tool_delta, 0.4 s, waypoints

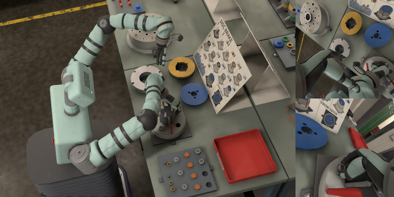R 17 1603 1105, 0 100 0, 87 0 -49, 22, tips 13 22 105, 17 57 105, 4 57 105. L -33 1397 1235, -10 69 -72, 19 -69 -69, 81, tips 13 11 103, 18 -89 104, 3 -90 105. Base. Camera 2545, -6 80 59, 100 7 0

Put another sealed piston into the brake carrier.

R489512405500500495511t500494500i500505500m500505500 L500500500500500500500i500500500m500500500 B500500500
